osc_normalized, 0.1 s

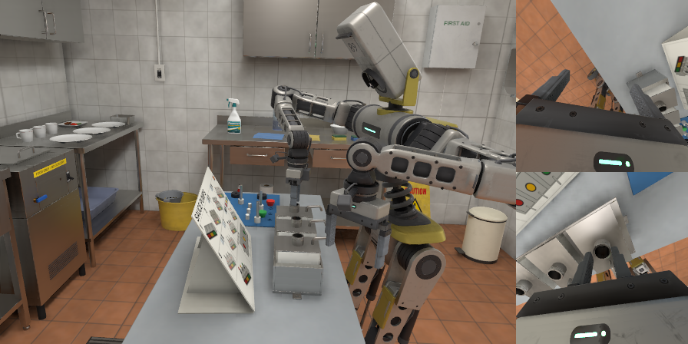R 307 -102 162, 0 0 -100, -46 -89 0, 34. L 310 380 233, 1 0 -100, 55 -84 0, 110. Base. Camera 629 1033 607, -16 -94 -29, -99 16 2

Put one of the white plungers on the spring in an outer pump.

[0.004, -0.012, 0.032, 0.000, 0.000, 0.000, 0.38, 0.000, 0.000, 0.000, 0.000, 0.000, 0.000, -1.00, 0.000, 0.000, 0.000]
